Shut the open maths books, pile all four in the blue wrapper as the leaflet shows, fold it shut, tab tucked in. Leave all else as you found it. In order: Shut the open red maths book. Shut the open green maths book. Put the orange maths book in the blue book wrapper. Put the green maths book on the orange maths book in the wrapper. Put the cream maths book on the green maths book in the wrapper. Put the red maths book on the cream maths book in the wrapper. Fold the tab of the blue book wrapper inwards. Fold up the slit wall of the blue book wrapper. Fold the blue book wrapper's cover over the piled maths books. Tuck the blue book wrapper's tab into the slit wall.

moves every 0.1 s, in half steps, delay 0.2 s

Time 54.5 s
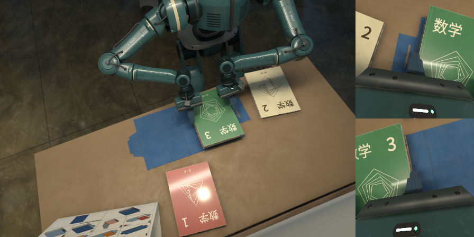C562 R493761378513586450405497470000e413698417 L539760394518586452405503469000e604706430

R511510506 L487508501
R508502506 L490502501
R503500503 L496498501498502504500
R492498500 L507494505
R482496498 L517492507
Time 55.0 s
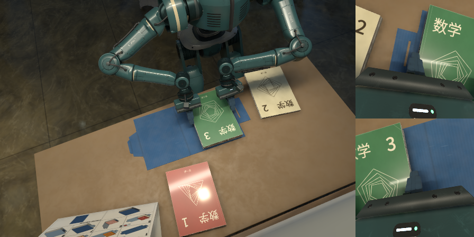C562 R493764378514585450405498469000e413698417 L539763395517586451405502469000e605708431

R483494496 L517494507
hold
hold
hold
hold
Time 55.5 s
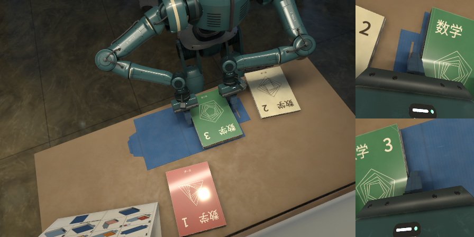C562 R490763378516586451405500468000e410696419 L541762396516586451405500470000e608707432

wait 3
R504480502 L506480500
R512458505 L514462504
R537448515501502501500 L539452511500502500500
R562452522503504500500 L566458517503504500500
R585462529503506500500e572554436 L587466519504504502500
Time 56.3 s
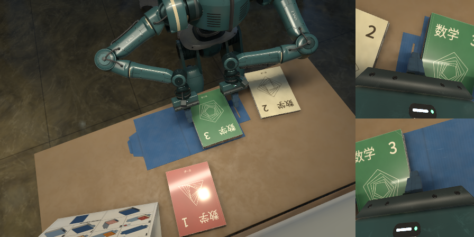C562 R495755380515586451405500469000e412696417 L547754397515586451404500471000e612704432

R593474535503506500500 L598474523504504502500
R597482537504506502500 L603480526503504500500
R597486537504506502500 L605484527503506500500e598464576
R599486535504506502500e629538444 L603486526503506500500e591462585
R599488535503506500500e632506441 L603486526504504502500e582464595
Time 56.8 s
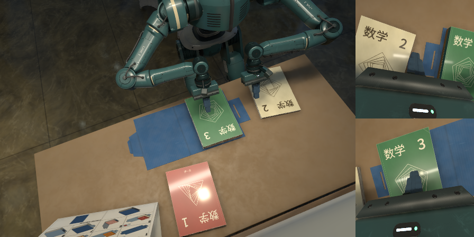C562 R517749388513587453403500474000e436711401 L570749403513587452403500475000e637696447

R597486534501506501500e631476442 L603486526504504502500e573466603
R597488537503506500500e630462451 L606486526506506500500e563466613
R597486537503506500500e630450462 L603484526e554464615
R594486537504506502500e626444473 L602486527503504500500
R587486532e613442485 L594488524503504500500
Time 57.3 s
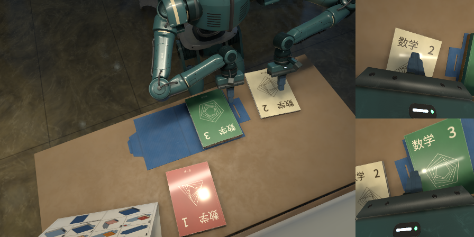C562 R545745398509589455402500480000e471706388 L600745410510589455402500480000e655687474

R578490530503504500500e595448496 L582488520503504500500
R561492523e574454501 L566490517503504500500
R547494517501504499500e552460502 L549492513
R524496508501502499500e524476500 L527496506
hold
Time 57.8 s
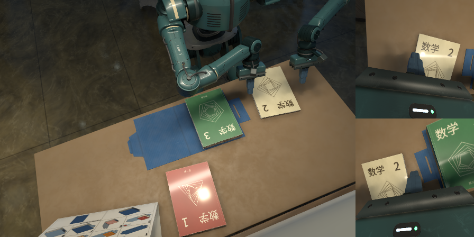C562 R562743404507590456401499484000e494693387 L618742414508590456401501483000e659681496

R500500500
hold
R500504503 L500506503
R501528516e510496502 L496532517501500501500
R501556531500498500500e518502505 L492560534
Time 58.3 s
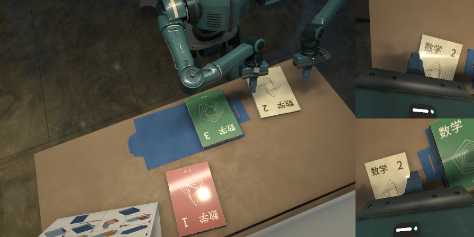C562 R562743405507590456401500483000e495692387 L618743414508590456402501483000e659681497

R502572538e521522511 L491574541
R499574538501496499500 L491576538500502500500
R498566531 L493568531
R500556521 L494558524
R502542511 L495542512
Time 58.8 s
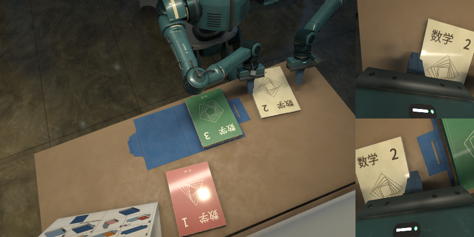C562 R562761414508590457402500481000e500698390 L616761423507590457401500483000e659686500

R501532507 L497532505
R500524503 L499524501
R501520501 L500520500
R500512500 L500512500
hold
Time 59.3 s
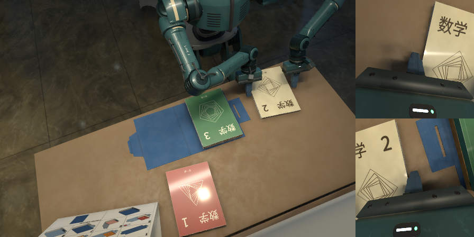C562 R562768415508590457402500481000e501703392 L615768425507590457401500483000e658689499

hold
R508502500 L493502498
R517498504 L485498498
R525498504 L476498494
R524498503 L476498494
R515498502
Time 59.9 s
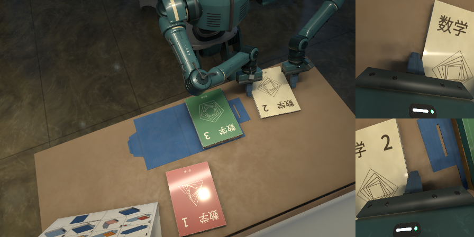C562 R565768415508590457402500481000e503703393 L613768424507590457401500483000e658690497

L483498496
hold
hold
R514486504502498496500 L482486498
R513472502 L480472496
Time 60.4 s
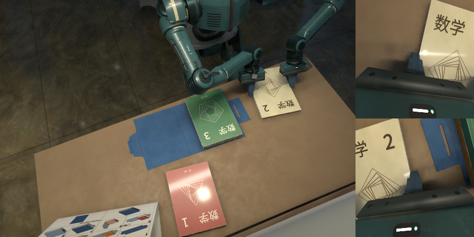C562 R565768415506590457402498482000e504703393 L613768424510590457402502482000e658691496

R504450499 L472452493
R493438493500496494500 L460438488
R469438480 L433438476498502507500e497492446
R444448467502494493500e427456463 L410450465498500507500
R429464459502492493500 L393468458498500504500
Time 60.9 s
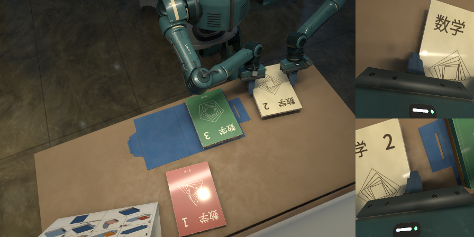C562 R560758413505590457402497481000e499698390 L608757422510590458402502481000e658688492

R423480456 L388482455497498505500
R422490454500494494500 L386490454497498505500
R422494454500492494500 L385494455
R422496457502492493500 L385496458498500507500e428526390
R422494457502492493500 L386496457498498507500e422522398
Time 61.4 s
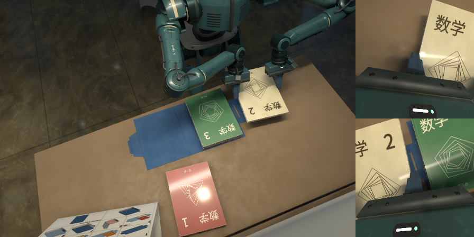C562 R537754400507590457403497477000e472690383 L585753412513590459403503477000e648696462

R422494457502492493500 L385494455495498507500e413522406
R422496457500492494500 L385496455495498507500e410522417
R423496456500492494500 L386494457
R425494457502490493500 L388494455497500505500
R431494462e399476564 L393494458497498505500
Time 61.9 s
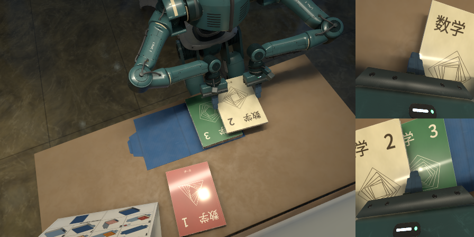C562 R513754388509590457404497473000e439684391 L560754401514590459404503472000e627701439

R439496468500492494500 L403494463
R456494475500492494500 L420494470497500508500
R471494483 L435492478
R492494494 L455492486
L472494493
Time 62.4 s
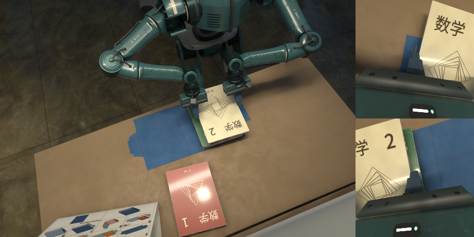C562 R496754378511590458405498470000e418680406 L542754394516590460405503469000e608703430

R517494507
hold
R515496508 L480496499
R512506508 L480504502
R508516509 L481516506
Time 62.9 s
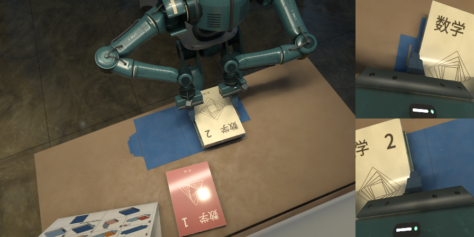C562 R494754378511590458405497470000e417680407 L541754393516590460405503469000e607703429

R508524509 L483524505497502505500
R507524507 L486524502
R509518508502496496500 L487516501
R510508505 L489508499
R507502505 L493502501
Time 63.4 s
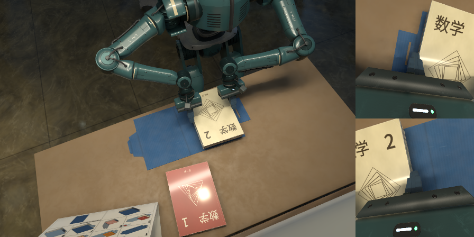C562 R493760378512590458405498469000e417682407 L540760394515590459405502469000e606706430

R503498503 L497500503
R493496501 L507498505
R483494496 L517496507
R485496495 L518494505
hold
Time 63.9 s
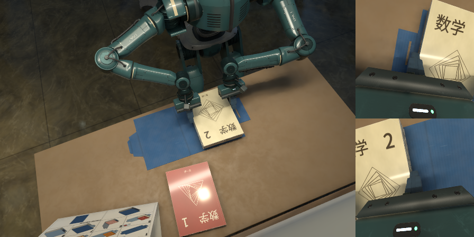C562 R492760378514590459405500468000e415682410 L541760395513590458405500470000e609706432

hold
hold
R503476497 L506480495
R509456489 L512460487
R524446470497504500500e514478480 L528452465497502500500
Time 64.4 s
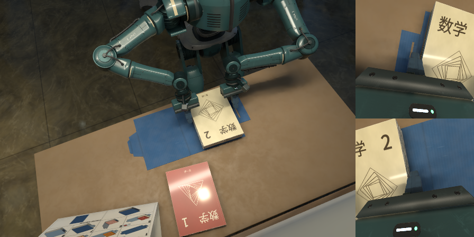C562 R491758378514590459405500468000e414681411 L543758395513590458405500470000e610706432

R540452451496506498500e532476461 L544456444496506498500
R550464436496506498500 L561464427496506498500
R558474430494506500500 L567470419494506500500
R561480427494508500500 L570476416494506500500
R561482427493508498500 L570480416494506500500e531472510
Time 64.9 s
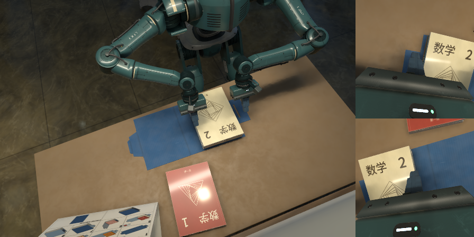C562 R501747365513588455404500472000e423677401 L554748380512588455403500474000e618697433

R555486432495506497500 L565482423493504498500
R547488442496506498500 L558484432493504498500
R538490453496504498500 L546488446496504498500
R529492466496504498500 L533492459497504500500
R515496481e519496491 L517494480
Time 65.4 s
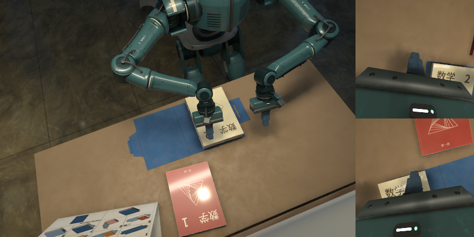C562 R515743349511586451402500478000e438676391 L570743361511586451402500478000e624692435

Re507494496
L500500500
hold
hold
hold
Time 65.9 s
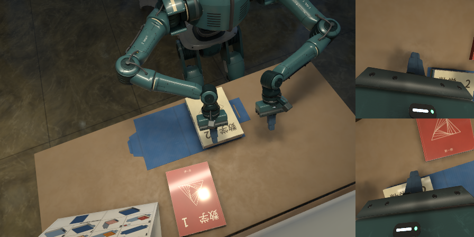C562 R517743346511586450402500479000e440676390 L572743359510586450402500479000e624692435

B500499500
B501496500
B501491500
B502486500
B503481500
B504477499
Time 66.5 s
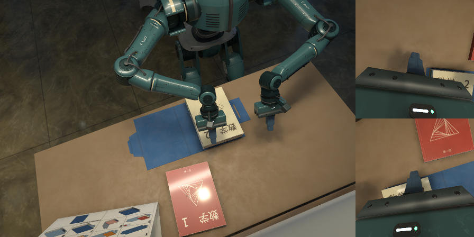C562 R514743345511586450402500479000e437676389 L569743357510586450402500479000e621692434

B504474499
B504470499
B505467500
B505465500
B506463500
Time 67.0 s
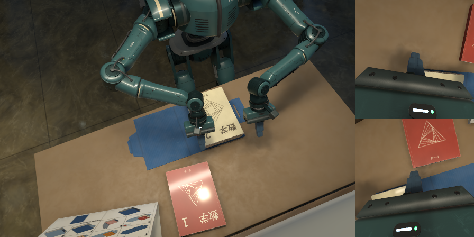C562 R499743337511586450402500479000e424676382 L555743350510586450402500479000e609692427

B506462499
B506461499
B506461499
B506461500
B505462500
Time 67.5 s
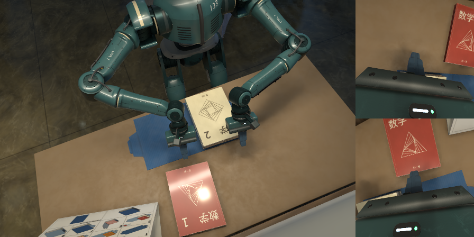C562 R483743329511586450402500479000e406676373 L538743341510586450402500479000e591692417

B505464499
B505467499
B505469499
B504473500
B503476500
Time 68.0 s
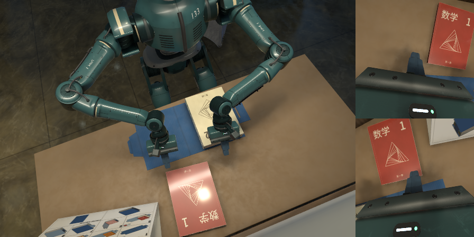C562 R466743320511586450402500479000e390676364 L522743332510586450402500480000e574692408

B503481500
B503485500
B502490500
B501494500
hold
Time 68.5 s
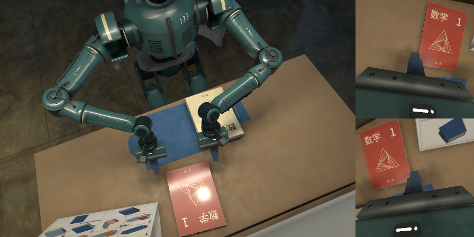C562 R458743315511586450402500479000e381676360 L513743327510586450402500480000e566692403

hold
hold
R510520472 L507520475
R519538443500498500500 L513540448500498500500
R524550428 L518552433
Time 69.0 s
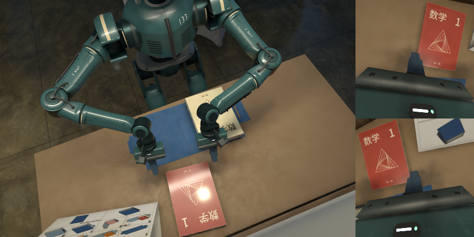C562 R458744313511586450402500480000e382676359 L513744326510586450402500480000e565692403

R522550429 L518550433
R522550432 L516552437499498499500
R522552435499498501500e556524485 L513554440
R519552446 L510552451
R515546460499498499500 L508546464
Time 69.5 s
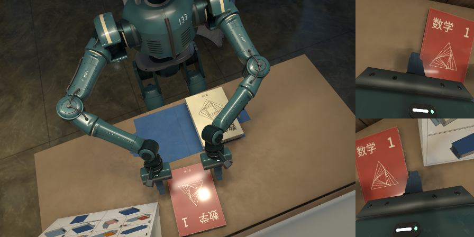C562 R464757295511586450402500478000e395684354 L517758309512586450403500478000e553698398

R510538478 L504538478
R505530490 L501530489
R503524497 L499524496
R499520499 L499520499
R500512500 L500512500
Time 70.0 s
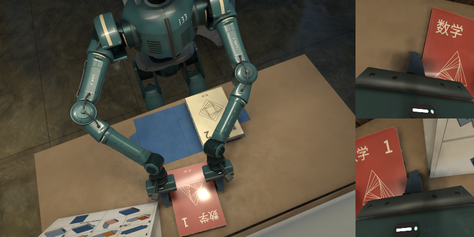C562 R466767290512586450403500478000e401689354 L518767303511586450403500478000e544702396

hold
hold
R507502502 L493502498
R517498504 L483498496
R527498506 L473498494
R527498506 L475498493
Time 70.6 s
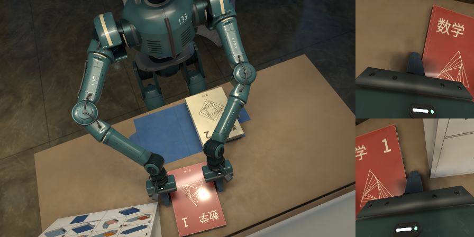C562 R467768290512586450403500478000e402690354 L517768303512586450403500478000e543702396

R517498504 L483498496
hold
hold
R525486507 L472486496498502504500
R532470509 L465472494
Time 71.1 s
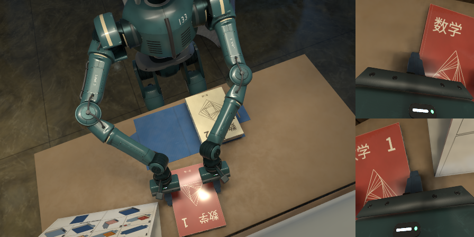C562 R469767290510586449402499479000e404690353 L515768302513586451403502477000e540702395

R538448512 L466448498
R543432521500494494500 L471432507
R559426539e506460495 L487424525497504508500
R575430554500492492500 L503430543497504508500
R589446570 L518446559497502508500
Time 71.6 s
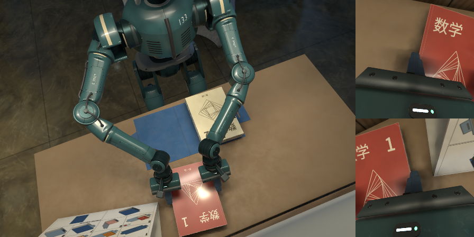C562 R470758291507586449402496480000e404684352 L517758303516586451403504475000e547697396

R597464579500490492500 L524464569
R599480584 L528482574497502508500
R600488585502490490500 L530490573
R601492587502488490500e555500499 L531494574498504510500
R601494587e562498501 L531494574498504510500
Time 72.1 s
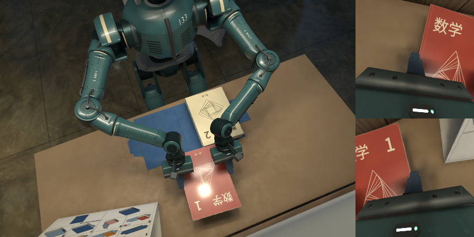C562 R485750307508586449403496478000e412681352 L531750321518585451404504471000e571694408

R600492588502490490500 L531494574497502508500
R597494588502490490500 L529494571
R593494583502490490500 L526492565498504510500e550488565
R588494577502490490500 L519494558498504510500
R576492564502490490500 L509494546
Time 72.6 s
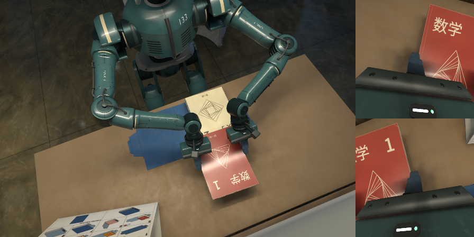C562 R504750326510586450404496474000e427682352 L550750342519586452405504468000e587693426

R562492552 L497494532497506508500
R549492537 L484492515497506508500
hold
hold
hold
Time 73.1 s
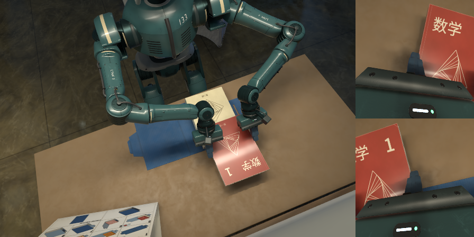C562 R512750334510586450404495472000e434683354 L557750351521586453406504467000e593692435

B496500500
B486499500
R527490519 B471499500
B456499499
B446499499
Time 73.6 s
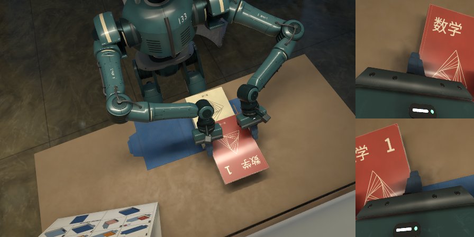C562 R510751339510586450404495472000e432683359 L555751355521586453406504466000e591692440

B440498499
B440498499
B445498499
B454498500
B466499500
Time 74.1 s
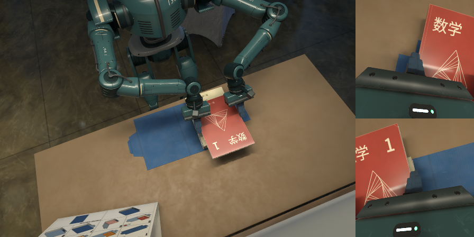C562 R498750369510586450404495473000e421683387 L543750386521586453406504467000e580692467

B481500500
hold
hold
hold
hold
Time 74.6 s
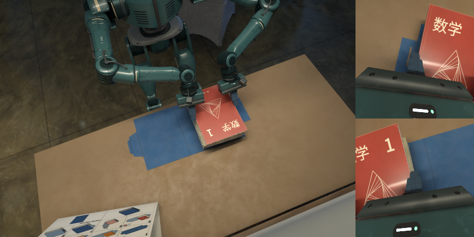C562 R496750375510586450404495473000e418683396 L541750392520586453406504467000e577692476

hold
hold
hold
R519502521 L466504498
R510512523 L469514504
R506520522 L473522506
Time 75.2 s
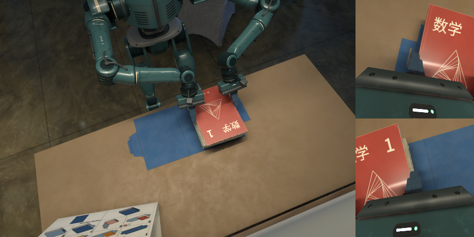C562 R495751376511586450404496473000e418683395 L541751392520586453406504467000e577692476

R505522517 L480524505
R508518515 L481518503
R509510510 L484508501
R507500505 L490500498
R503496503 L496500501
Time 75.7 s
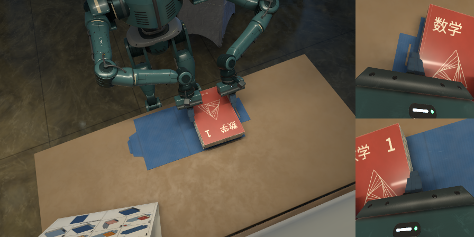C562 R494756378513586450404498471000e416686395 L540756394518586452405502469000e577694478

R492492500 L507496505
R483492496 L517494507
R483494493 L517494507
L508498503
hold
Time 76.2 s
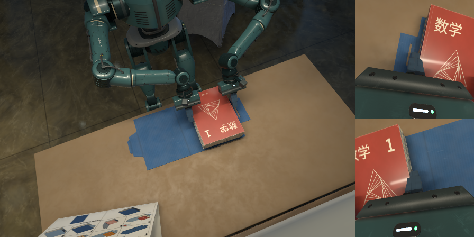C562 R492755378515586451405500470000e412686395 L542756395516586451405500470000e578694481

hold
R490480498500500500522 L500480500
R478462493 L500460500501500501500
R453460483 L501458499504500502500
R426474475503500500500 L503470500506500500500
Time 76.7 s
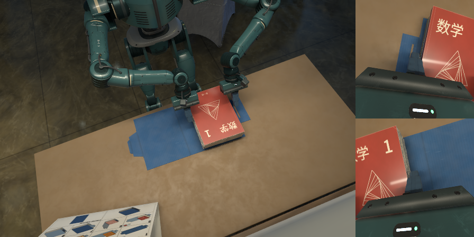C562 R490753377515586451405500470003e409683394 L542753395515586451405500470000e579692481

R407488468e407478497 L504486499507500502500
R399498464504500502500 L504494499507500502500
R397504466 L504502499505500503500
R394510466 L503504500507500502500
R394508466503500500500 L504506502507500502500
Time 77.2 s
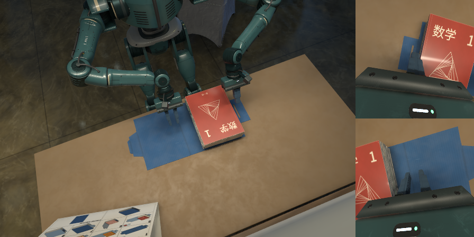C562 R469748370515587453405500470022e386679394 L543748395514588455405500470000e579690480

R397508466504500502500e411490529 L503504500507500502500
R396508464e417490533 L506506500507500502500
R397508466501500501500e423492537 L504504499507500502500
R394510466504500502500 L506504500507500502500
R399508464 L504504499505498503500
